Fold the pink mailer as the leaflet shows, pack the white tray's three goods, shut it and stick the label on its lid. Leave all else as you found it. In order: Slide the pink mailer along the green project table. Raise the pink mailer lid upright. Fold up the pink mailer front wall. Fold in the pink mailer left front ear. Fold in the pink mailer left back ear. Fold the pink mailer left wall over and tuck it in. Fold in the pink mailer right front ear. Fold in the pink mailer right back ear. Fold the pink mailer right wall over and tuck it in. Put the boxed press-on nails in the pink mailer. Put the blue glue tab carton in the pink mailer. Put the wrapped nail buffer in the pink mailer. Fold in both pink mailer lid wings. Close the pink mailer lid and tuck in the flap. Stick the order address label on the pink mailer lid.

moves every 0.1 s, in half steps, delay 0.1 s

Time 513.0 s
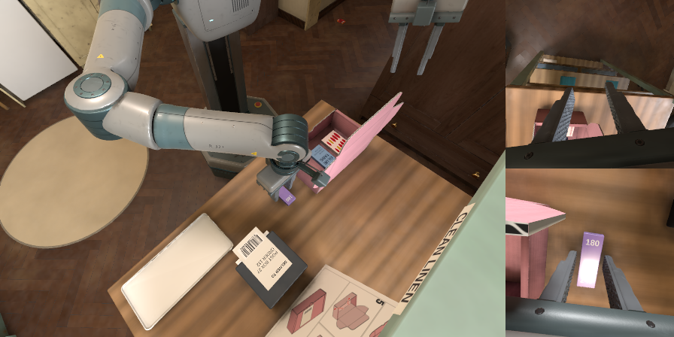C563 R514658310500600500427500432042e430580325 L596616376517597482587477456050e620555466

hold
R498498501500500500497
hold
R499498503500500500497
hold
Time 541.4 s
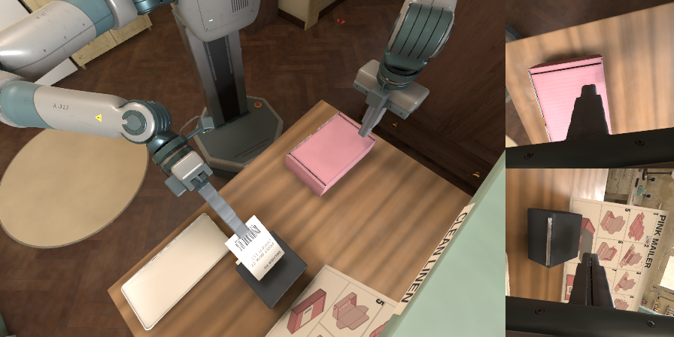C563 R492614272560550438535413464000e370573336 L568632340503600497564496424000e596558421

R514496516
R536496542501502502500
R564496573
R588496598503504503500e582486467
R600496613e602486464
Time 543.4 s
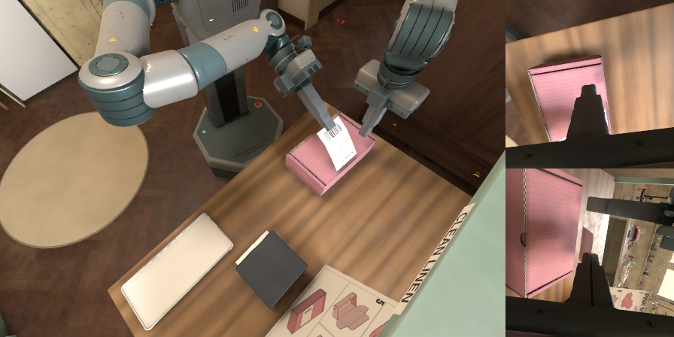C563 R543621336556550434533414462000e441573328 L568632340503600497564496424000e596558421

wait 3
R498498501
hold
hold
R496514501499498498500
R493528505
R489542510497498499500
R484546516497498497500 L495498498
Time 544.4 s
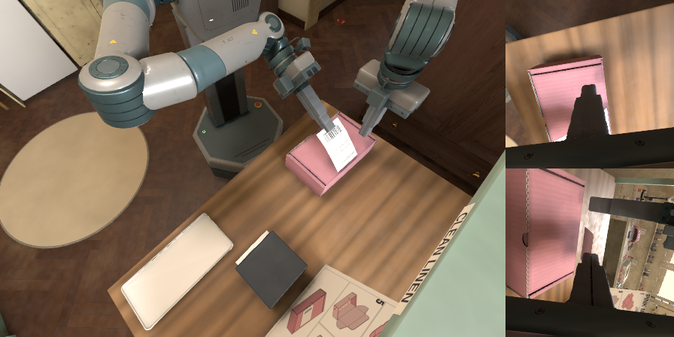C563 R543623336557550435533413462000e440575327 L568632340503600497564496424000e596558421

R484550521494500496500 L473500478500498500500
R482552521494500494500 L448504455
R483548519494500494500 L423508432
R486544514494500494500e508540504 L413516423500498500500
R491528510e505526502 L429534438
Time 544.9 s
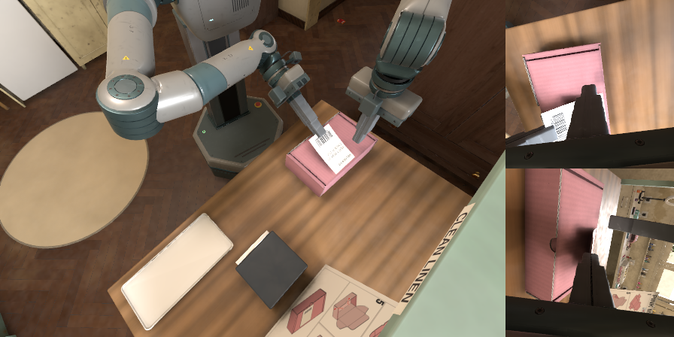C563 R540633339559546433530411465000e441585327 L561633334502600498565497424000e590559415

R496514506 L457550462
L482556485
L494548496
L498530501
R499500504500500500511
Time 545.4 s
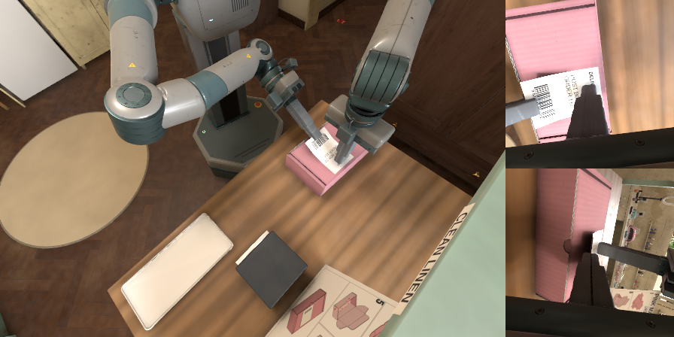C563 R539637340559544432528410467000e441588327 L552641325503600498566497425000e581565406

R499500504 L499514503
hold
hold
R500498500
R494494506
R484488516 L499508503
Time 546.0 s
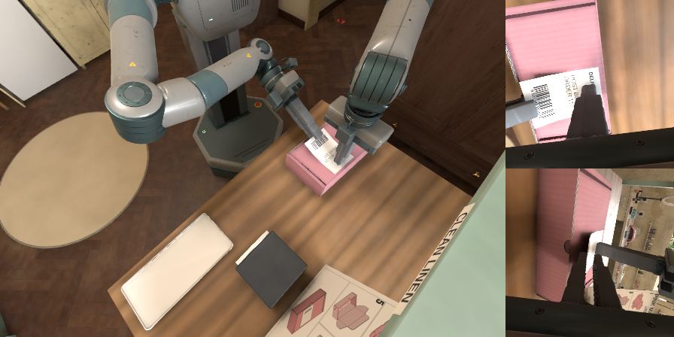C563 R539637340559544432528410467011e441588327 L552642325503600497566496425000e581565406

R474480528 L496486508
R463476532 L488464515501500502522
R441474506503500503500 L465456540
R420474471504500505514e402464482 L444462564500500500518
R404470432510500511500e352442483 L443494567
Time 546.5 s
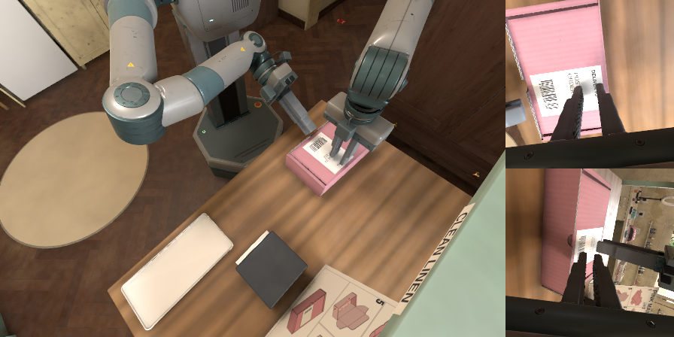C563 R533634344559544433529410467011e440587327 L550639327502600497566497425022e582563407

R402464408516500516533e322426489 L457522551e512498511
R408456390524500521500e317418503 L478542529
R416450383527500522514e330414518 L490544514
R426450393527500522500 L496534508
R436452410524500519500 L499518504
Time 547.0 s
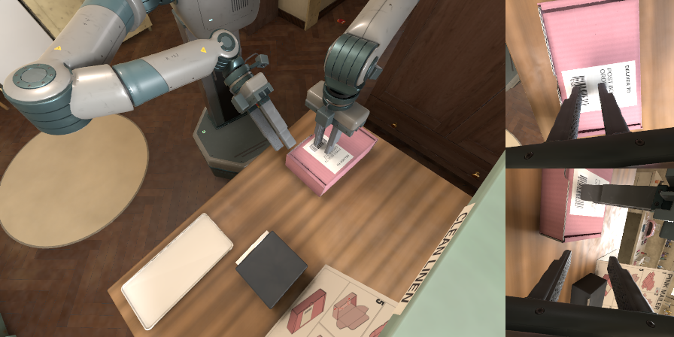C563 R514627326553558439539419456060e407572326 L543642336503600498566496425027e585561410

R458466441517500513500
hold
hold
hold
hold
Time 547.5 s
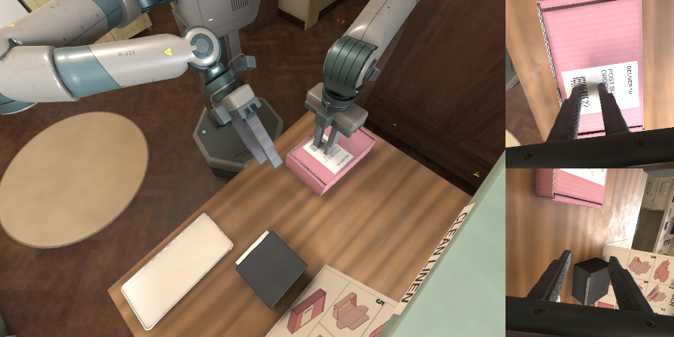C563 R506621314548570446546428448060e392564329 L543643336502600497566496425027e585562410

R500498500
L499492504
L501454504
L512418517500500500507
L534392541
L557398571500500500509
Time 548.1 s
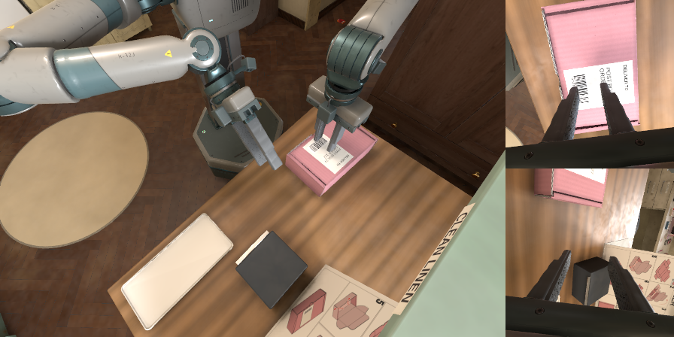C563 R506621313548570446546428448060e392564329 L543635337502600498566497425034e585559411

L577416592
L587432603503500501510
L591440606e575468605
L588444605500500500507
L579448597
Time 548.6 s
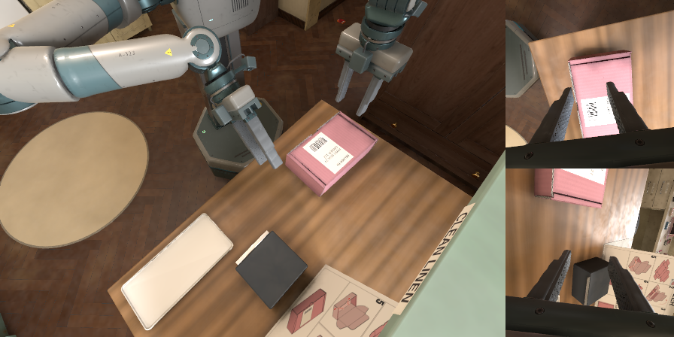C563 R506621313548570446546428448060e392564329 L559619355502600497566496425060e599549428

L561460576
L536476547
hold
hold
hold
